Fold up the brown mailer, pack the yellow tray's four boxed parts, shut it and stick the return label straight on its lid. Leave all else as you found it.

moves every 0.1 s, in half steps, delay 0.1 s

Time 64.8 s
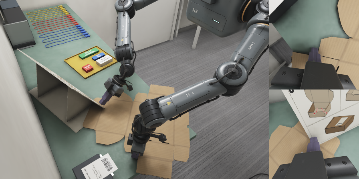C545 R461689414444569454437500578000e487605514 L504699349487599492516510598000e580607373

R498508514493470505500 L504502502
R497508512495470506500
R493510501496482505500 L502502501
R491512491497494501500
R494510490e502500486
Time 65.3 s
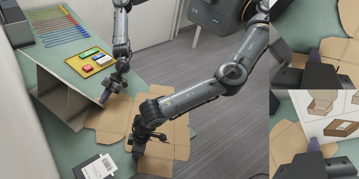C545 R459692415450565443425501566000e484603520 L504699349487599492516511598000e580607373

R494506495
R494502495 L504502502
R494504495 L505502503
R492504494 L507502503
R490506493 L507504503
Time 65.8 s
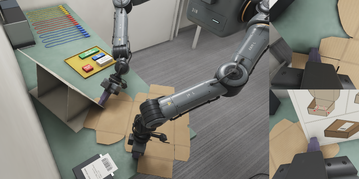C545 R459691415451565442424501566000e484602519 L504699349486599491516511598000e581607372

R488506492 L509504504
R486506491 L511504505
R485508490 L513504504
R483508490 L515504505
R481508489 L517506506
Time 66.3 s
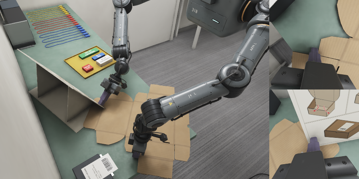C545 R459691415451565442424501565000e484602519 L504699349485598490516512598000e583608371

R479508488 L519506507
R477510487 L522506506
R476510486 L522506506
R474510485 L523508507
R472512484 L523508507
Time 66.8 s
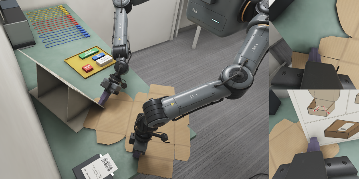C545 R459691415451565442424501565000e484602519 L505699350484598490516513598000e584608370

R470512483 L526508506
R468512483 L528508507
R467512482
L528508507
R466512479 L530510508
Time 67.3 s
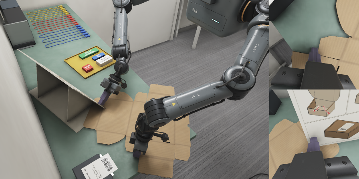C545 R459691415452565441424501564000e484602520 L505699350483598489516513598000e586608369

R500500496500500500510 L500498496500500500500
R501500494500500500505
hold
hold
R497502501
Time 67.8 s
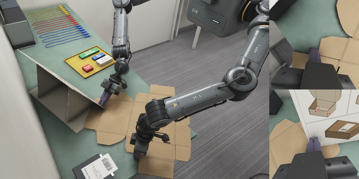C545 R460691414452565441423502564000e484603520 L505699349482598489516514598000e586608369

hold
hold
hold
hold
hold
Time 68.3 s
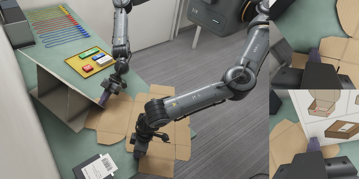C545 R460691414452565441423501564000e484603520 L505699349483598489516513598000e586608369

hold
hold
hold
hold
hold
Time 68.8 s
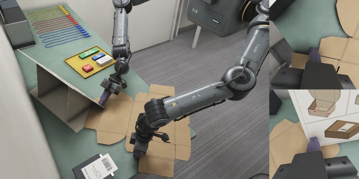C545 R460691414452565441423501564000e484603520 L505699349483598489516513598000e586608369

hold
hold
hold
hold
hold
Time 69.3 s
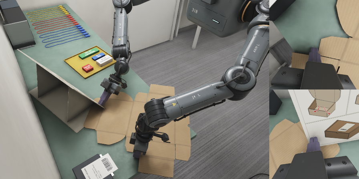C545 R459691414452565441423501564000e484603520 L505699349483598489516513598000e586608369

hold
hold
hold
hold
hold
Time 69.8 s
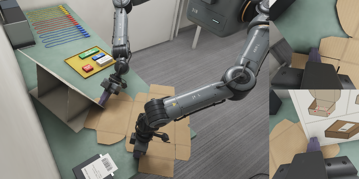C545 R460691414452565441424501564000e484603520 L505699349483598489516513598000e586608369

hold
hold
hold
hold
hold
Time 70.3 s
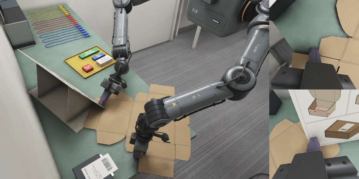C545 R460691414452565441424501564000e484603520 L505699349483598489516513598000e586608369

hold
hold
hold
hold
hold
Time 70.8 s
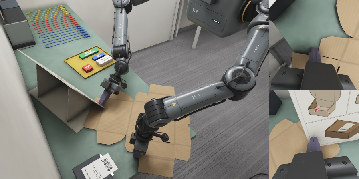C545 R460691414452565441423501564000e484603520 L505699349483598489516513598000e586608369

hold
hold
hold
hold
hold
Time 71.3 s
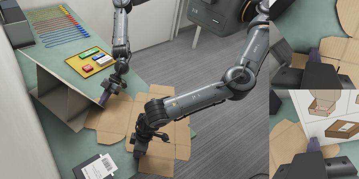C545 R460691414452565441423501564000e484603520 L505699349483598489516513598000e586608369

R495504502502504501500 L506504505503498495500
R491506505504506502500 L513508511505498489500
R487506505 L513506511
R486508502 L514506507
R483508498 L515506505
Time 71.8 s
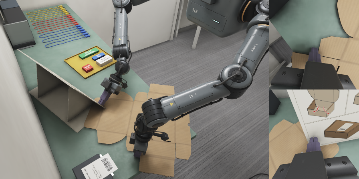C545 R459691415451565443424501566001e484603520 L506699350486599491515511598000e584608370

R479510497 L516506503502500496500
R477510498 L518508504
R475512497 L521508503
R473512496 L521508501503500495500
L523508502
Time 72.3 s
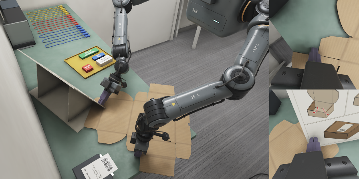C545 R459691415451565442424501565001e484602521 L506699350485598491515511598000e585608370

R471514495
R469514494 L524508500
hold
L524510501
hold
